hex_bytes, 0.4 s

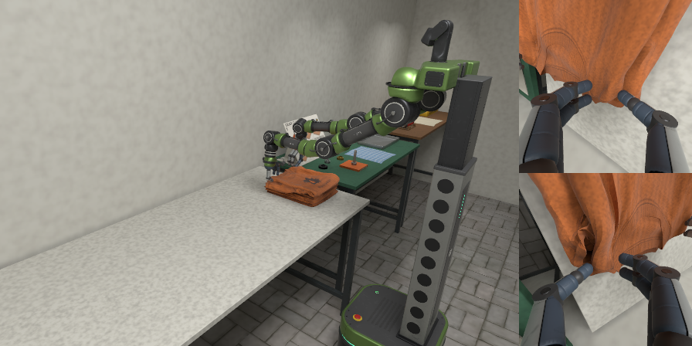R 233 766 2128, -31 90 -32, -63 -44 -64, 36, tips 0 -27 145, 12 27 146, -12 27 146. L 105 771 1941, 21 89 40, -42 45 -79, 36, tips 0 26 145, 12 -27 146, -12 -27 146. Base. Camera 1670, 1 36 93, 100 -3 0

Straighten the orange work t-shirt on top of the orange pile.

80080680D800800800B3380080080080080080080080080080780680A7F87FA7FEB32800800800800800800800800800800800800
